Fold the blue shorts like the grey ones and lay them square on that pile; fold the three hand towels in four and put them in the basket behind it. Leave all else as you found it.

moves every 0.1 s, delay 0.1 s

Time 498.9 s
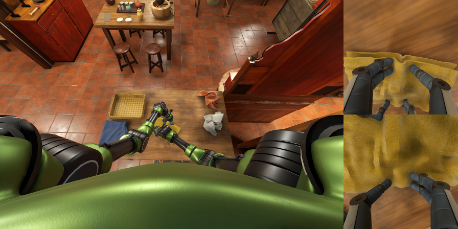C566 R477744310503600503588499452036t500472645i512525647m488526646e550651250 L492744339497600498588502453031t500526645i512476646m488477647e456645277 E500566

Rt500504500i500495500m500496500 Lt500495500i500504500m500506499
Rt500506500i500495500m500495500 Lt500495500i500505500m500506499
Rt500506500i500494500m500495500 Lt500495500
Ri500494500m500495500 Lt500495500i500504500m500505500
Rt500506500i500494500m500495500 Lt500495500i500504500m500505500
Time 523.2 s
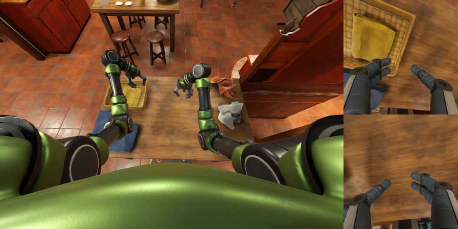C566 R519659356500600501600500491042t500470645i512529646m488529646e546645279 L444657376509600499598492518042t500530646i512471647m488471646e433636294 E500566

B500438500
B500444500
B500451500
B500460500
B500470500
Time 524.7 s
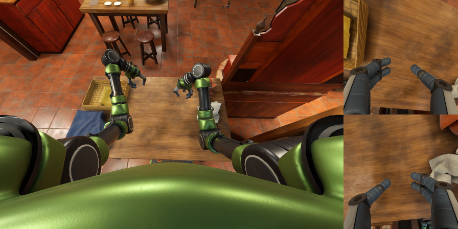C566 R519659356500600501600500491042t500470645i512529646m488529646e550645279 L444657376509600499598492518042t500530646i512471647m488471646e436636294 E500566

R500520499e500519501 L500520499e500519501
R500529499e500525500 L500528499e500525500
R500531499e500528499 L500531499e500528500
R500531499e500528500 L500531499e500528500
R500528499e500528501 L500529499e500528500
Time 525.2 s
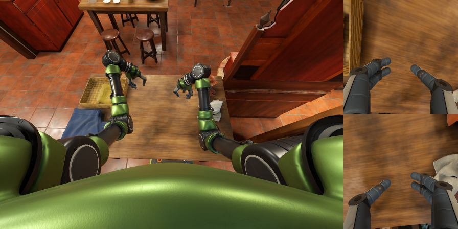C566 R519661356500600501600500491042t500470645i512529646m488529646e550644278 L444658376509600499598491518042t500530646i512471647m488471646e437635294 E500566

R500526499e500527502 L500526499e500527501
R501520499e499526504 L501520499e500525503
hold
hold
R500500499
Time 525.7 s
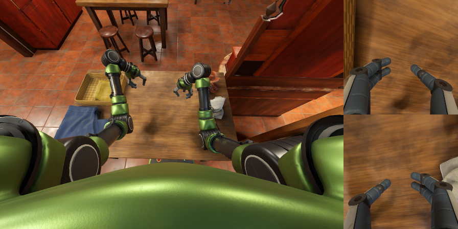C566 R519659356500600501600500491042t500470645i512529646m488529646e550644278 L444657376509600499598491518042t500530646i512471647m488471646e436636294 E500566

hold
hold
L500500499
Rt500498500i500501500m500502500 Lt500501500i500499500m500499500
R505498501501502501500t500493500i500507500m500507500 L505499501500499499500t500507500i500493500m500493500
R511496502502505502500 L513499503501497498500
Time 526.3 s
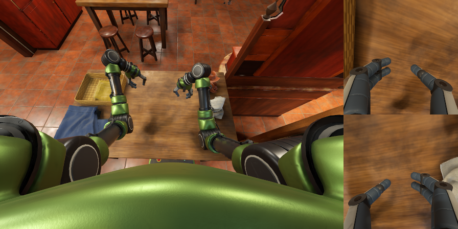C566 R519659356500600501600501491045t500468645i512531646m488531646e550645279 L444657376509600499598491518044t500531646i512470647m488470646e437636294 E500566

R520491504503509503500 L525499507502495496500
R528488507505513505500 L536499511503492495500
R534485509506516506500 L545498514503490494500
R537484510506517506500 L549498516503489493500
R539484510506518506500 L550498517503489493500
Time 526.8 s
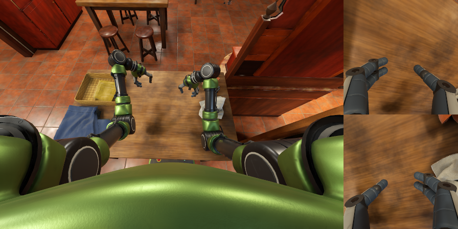C566 R530655359494600508596508473055t500463645i512536646m488536646e554646277 L458657381515599504595484528055t500537645i512464647m488465646e441637294 E500566

R539484511506518506500 L551499517504489492500
R539486511507518506500 L552499518504489492500
R539487513507518506500 L553499518504489492500
R539490513507517506500 L553499519504489493500
R538493514506517507500 L553500519504490493500
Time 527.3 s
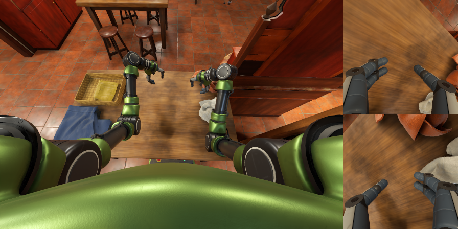C566 R546649365488597519585520451056t500463645i512536646m488536646e559646274 L480656389525596511587473541055t500537645i512464647m488465646e448637294 E500566

R537496514506516507500 L553501520504490494500
R537499515507516508500 L553502520505490494500
R536500516508515508500 L553502521505490494500
R536502517508515509500 L553502520505491494500
R535502517508515509500 L553502521505491494500
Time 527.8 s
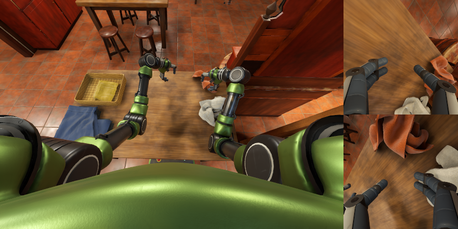C566 R559648371483594530571533438056t500463645i512536646m488536646e563647272 L499657397530593520579464550055t500537645i512464647m488465646e454636295 E500566

R535504517507515509500 L553502521505491494500
R534504517507514508500 L553503521505491494500
R534505518507514508500 L553503521505492495500
R534505518507514508500 L553503521505492495500
R534505518507514508500 L553503522505492495500
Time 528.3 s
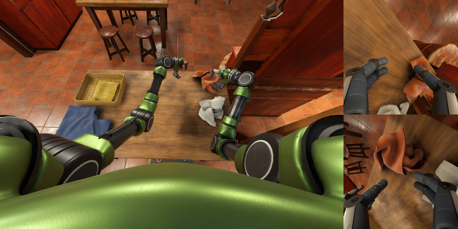C566 R575650380478587544550549428056t500463645i512536646m488536646e566647270 L524659408534589530568455557055t500537645i512464647m488465646e465630300 E500566

R534505517507514508500 L552503521504491495500
R534505517507514507500 L552502521504491495500
R530505516507513507500 L547502519504492495500
R524504513506510505500 L539501515504494496500
R516502508504507504500 L525501510503496497500
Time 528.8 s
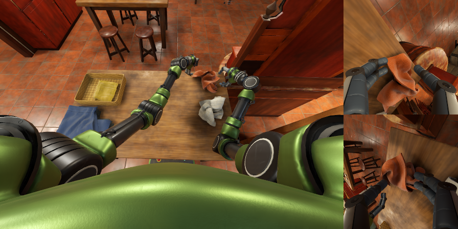C566 R587653387478581555532559426056t500463645i512536646m488536646e568647270 L543660416536585538559448562055t500537645i512464647m488465646e474623305 E500566

R508500504 L512499505
L504499501
hold
hold
hold
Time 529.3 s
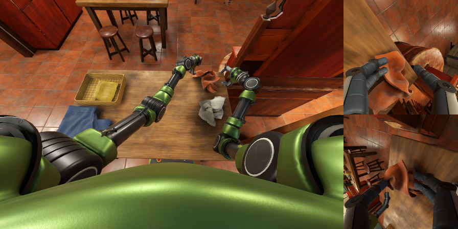C566 R590653389479579558527562426056t500463645i512536646m488536646e569647270 L548660418536584540556446562055t500537645i512464647m488465646e478618308 E500566

hold
L498498499
R497499499 L497498499
R496499499 L496498499
R496499499
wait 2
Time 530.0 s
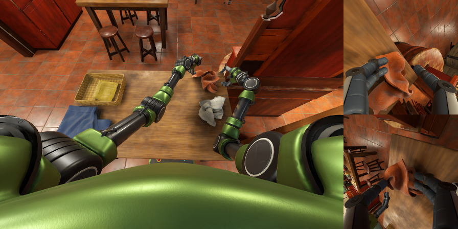C566 R590653389479579558527562426056t500463645i512536646m488536646e569647270 L547660419536584540556446562055t500537645i512464647m488465646e478618308 E500566

hold
R499501501t500504500i500496500m500496500
R499504503t500510500i500490500m500495500 L500500499
R499508506t500505500 L501501500
R499511508t500505500i500495500m500495500 L503502501
R499513509t500503500i500497500m500495500 L503501501
R499514509m500495500 L503501501
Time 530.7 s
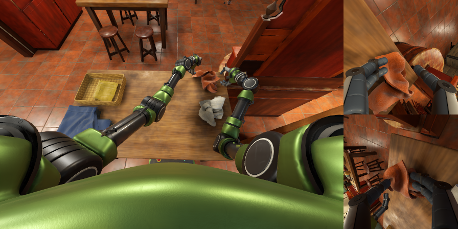C566 R589656391479579558527562426042t500470645i512528646m488530646e569646271 L548661419536584540556446562055t500537645i512464647m488465646e478617308 E500566

R499514510i500497500m500498500 L503501501
R499514510t500509498i500492499m500494499 L503501501
R499513510t500503500i500498500m500498500 L503502501
R498513510t500499500i500501500m500499500 L503502501
R497513510t500496501 L502503500
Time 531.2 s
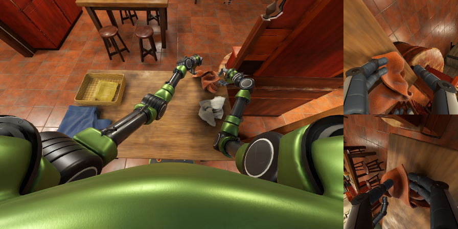C566 R589662395479579558527561426029t500477644i512523646m488525646e569646273 L549662420536584540556446562055t500537645i512464647m488465646e479615310 E500566

R496514510 L502504500
R496514509 L501506500
R496513509 L501506500
R496511508 L501505500
R497508506501501499500 L501503500
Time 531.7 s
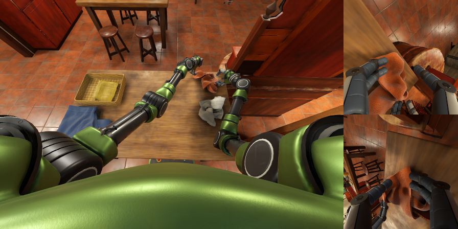C566 R588668400478579558527561426035t500473645i512526646m488525646e570645276 L550665421536584540556446562055t500537645i512464647m488465646e481613311 E500566

L500501499
R498501501 L499500498
R498500500500500500500
hold
R499499499
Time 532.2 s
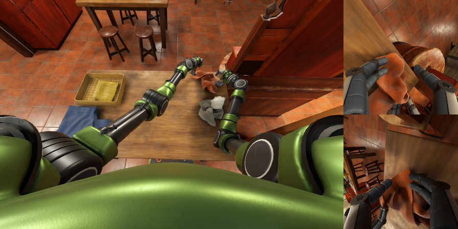C566 R588670401480579558527562426035t500473645i512526646m488525646e569645276 L551666421536584540556446562055t500537645i512464647m488465646e481611312 E500566

hold
hold
hold
L499497497
hold
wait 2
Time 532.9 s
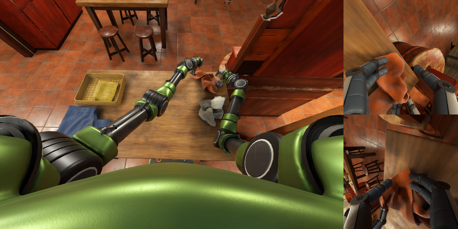C566 R588670401479579558527562426035t500473645i512526646m488525646e570644277 L551666421536584540556446562055t500537645i512464647m488465646e481611312 E500566

hold
R500500497501500500500
R501501494502500501500
R502502492503500501500
R502502491504500501500
R502502492504500501500
R502502492504500501500
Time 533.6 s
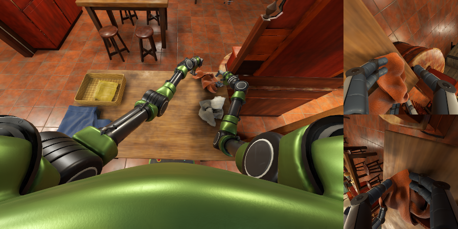C566 R588671399478577561526564428035t500473645i512526646m488525646e569646274 L551666421536584540556446562055t500537645i512464647m488465646e481611312 E500566

R501501494
hold
hold
hold
R499497499t500495500i500505500m500506500 L498499498
R499494499m500508500 L498500497
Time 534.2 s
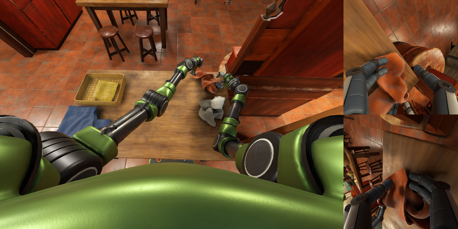C566 R589672398478575563526567430035t500473645i512526646m488525646e569646272 L551666421536584540556446562055t500537645i512464647m488465646e481611312 E500566

R499489499m500509500 L497501497
R499486499500499500500m500507501 L496501497500499500500
R498487502498497499500 L496501497
R498491505496494498500m500499500
R497494507494491497500m500497500 L498500498
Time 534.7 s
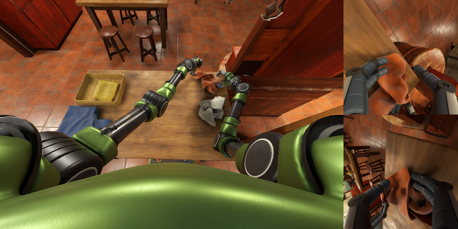C566 R589668398477575562526566430047t500468645i512530646m488534647e569646273 L550667421536584540556446563055t500537645i512464647m488465646e481612312 E500566

R497498508493490497500 L499500498
R496498509493489496500 L499501498
R496499509493489496500
R495498509493488496500 L499500498
R495498509492488496500
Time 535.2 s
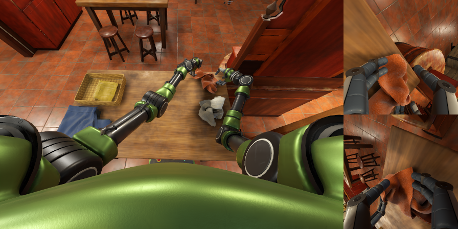C566 R587668402473582550541557429045t500468645i512531646m488531647e574641284 L550668421536584541556446563055t500537645i512464647m488465646e481612311 E500566

R495498509492489496500 L499500498
R496499508493489496500 L499500498
R496503506494491496500 L499502498
R497507503495493497500 L498503498
R498509501496495497500 L498503497
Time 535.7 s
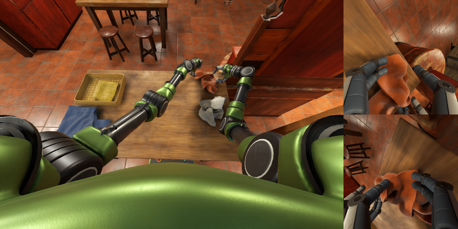C566 R586668405470587538553548431045t500468645i512531646m488531647e577635292 L550668421536584541556446563055t500537645i512464647m488465646e481612312 E500566

R498508500 L498502497
R499504500499498499500
hold
R499499499
hold
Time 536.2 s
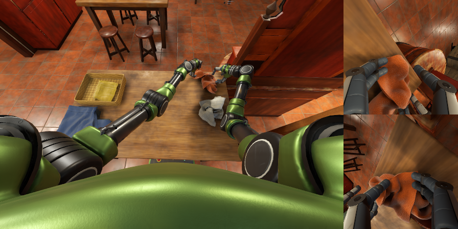C566 R586671405471590534558545432045t500468645i512531646m488531647e578633295 L550670421536584541556446563055t500537645i512464647m488465646e481611312 E500566

hold
R499500499 L499498498
R499501499500500499500 L499500498
R499503499 L499502498
R499504499 L498503498
R499504499 L498503497501501499500
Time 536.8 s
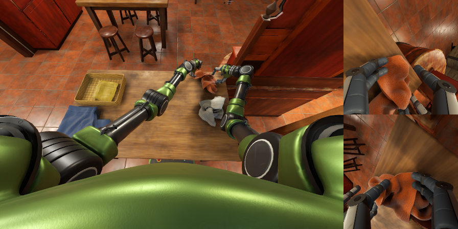C566 R586672405471590534558544432045t500468645i512531646m488531647e577634295 L550671421536584541556446563055t500537645i512464647m488465646e481611312 E500566

R499504499 L498502497
R499504499 L499502497
R499504499499501499500 L499503498500500500500
R499504499 L499503498
R499499499500500500500 L498498498m500499501
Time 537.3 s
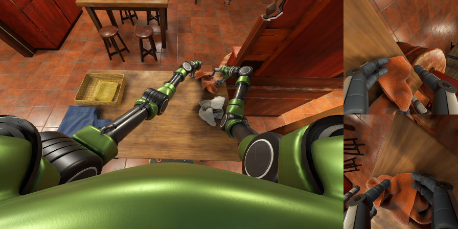C566 R586674405472590533558544431044t500468645i512530646m488530646e577634295 L550672421537583541556445562055t500537645i512465646m488465646e482609314 E500566

Ri500502501 Lm500498501
Rm500503500 Li500498500
hold
Ri500502501m500503501 Li500498500
R499499499 Lm500497501
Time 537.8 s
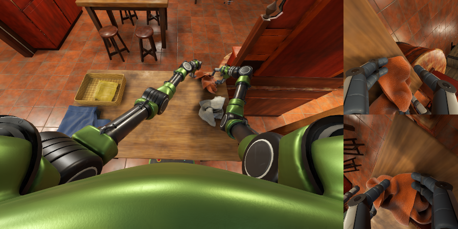C566 R586673405472590533558544431045t500468645i512530647m488530646e577634295 L550672421537584541556445562055t500537645i512465646m488465647e482609314 E500566

hold
R498500499 Li500498501
R498501499i500502500 L498500497m500497500
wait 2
Rm500503500 Lm500496500
Ri500502500
Li500497500
Lm500495500
hold
Rm500503501
L495500497
R499501499 L489500496i500497500
